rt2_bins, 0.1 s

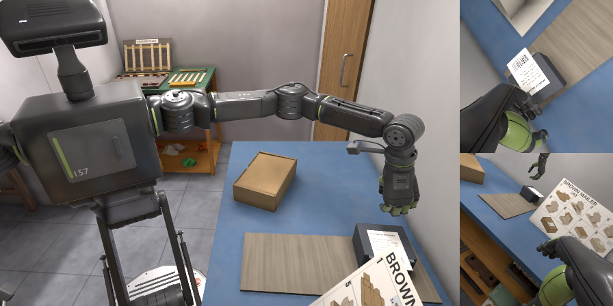R 472 -35 139, -11 20 -98, 16 97 18, 96, tips 15 -12 123, 21 106 124, 4 106 125, -12 107 121, -28 104 102. L 360 680 157, -45 39 -80, -75 33 58, 24, tips 15 -27 125, 21 -66 126, 4 -66 125, -12 -67 122, -28 -69 109. Base. Camera 757 122 694, -80 27 -54, 36 93 -6

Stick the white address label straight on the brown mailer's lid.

0 128 128 128 128 128 128 0 128 128 128 128 128 128 128 128 128 128 128 128 128 128 128 128 128 128 128 128 128 191 128 128 128 128 128 128 128 128 128 128 128 128 128 128 128 134 125 121
